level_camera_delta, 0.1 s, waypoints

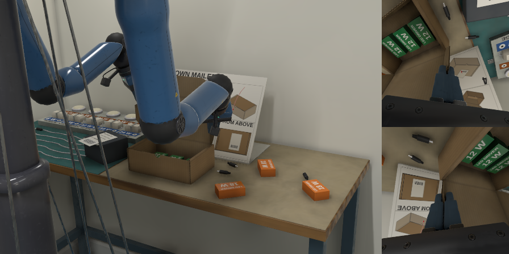R 51 515 1464, -7 75 65, -99 1 -12, 6. L -179 473 1606, 29 95 13, -37 -2 93, 2. Base. Camera 670, -1 33 94, 100 3 0

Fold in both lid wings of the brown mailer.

R485505496505533498494 L505505485504467495498 B500500500
